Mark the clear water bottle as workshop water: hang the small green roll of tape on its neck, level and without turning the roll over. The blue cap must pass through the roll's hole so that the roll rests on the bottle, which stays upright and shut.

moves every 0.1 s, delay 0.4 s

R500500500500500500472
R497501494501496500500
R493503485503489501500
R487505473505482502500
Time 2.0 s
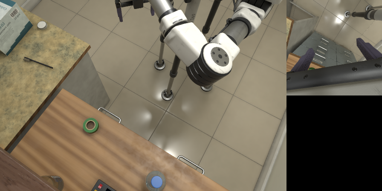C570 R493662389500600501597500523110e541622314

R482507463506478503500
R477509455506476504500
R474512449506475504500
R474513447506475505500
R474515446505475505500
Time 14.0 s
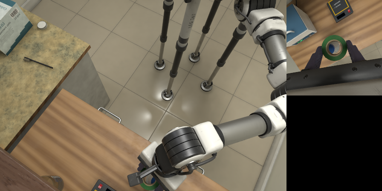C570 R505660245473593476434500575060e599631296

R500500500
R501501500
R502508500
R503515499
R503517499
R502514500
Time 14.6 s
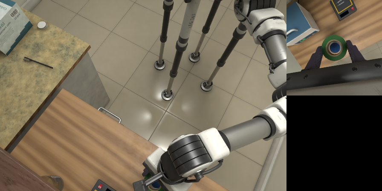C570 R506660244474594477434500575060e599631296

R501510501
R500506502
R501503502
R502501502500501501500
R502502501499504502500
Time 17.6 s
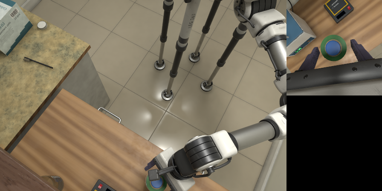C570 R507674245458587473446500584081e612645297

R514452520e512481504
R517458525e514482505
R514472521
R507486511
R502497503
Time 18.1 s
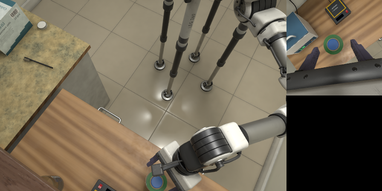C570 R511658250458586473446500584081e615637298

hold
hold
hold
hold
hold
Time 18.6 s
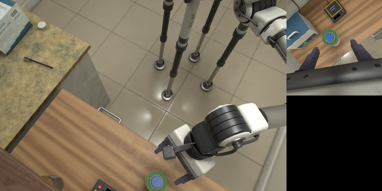C570 R515651255458587473446500584081e618634299

hold
hold
hold
hold
hold
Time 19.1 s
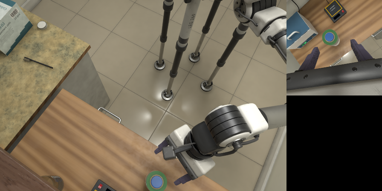C570 R514651255458587473446500584081e618634299

hold
hold
hold
hold
hold
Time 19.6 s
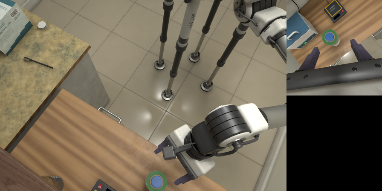C570 R514651255458587473446500584081e618634299

done
